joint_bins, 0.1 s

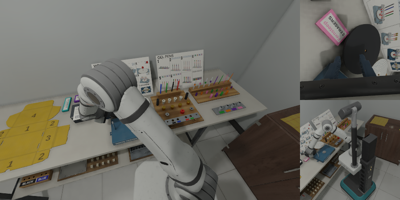R joints -58 39 105 -58 41 -149, 462 416 912, 56 -15 -82, 79 -22 58, 43. Torso joints 514. Base. Camera 2 149 1544, 68 0 -74, 0 -100 0

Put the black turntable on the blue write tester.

130 131 127 125 126 130 99 128 128 128 128
